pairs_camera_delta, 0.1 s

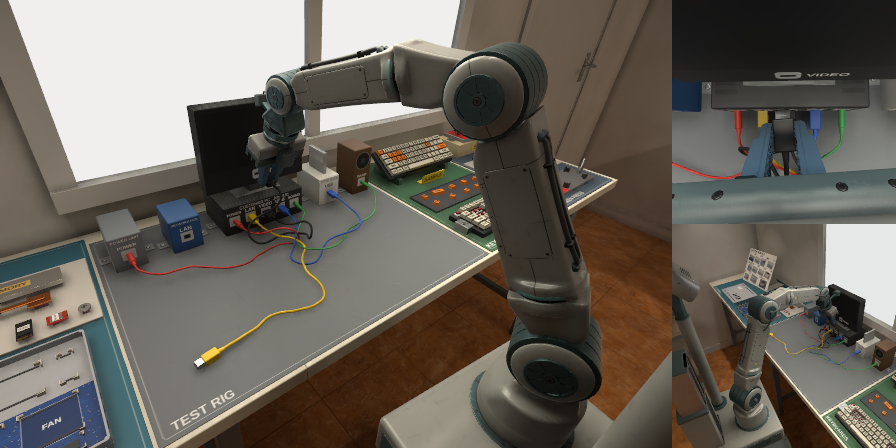R -151 -101 822, -31 59 74, 75 -33 58, 20. Camera 505, 4 -84 -54

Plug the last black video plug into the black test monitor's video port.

position x=-11 y=-5 z=+14 rotation rx=+0.3 ry=+3.5 rz=+2.0 grip=-20
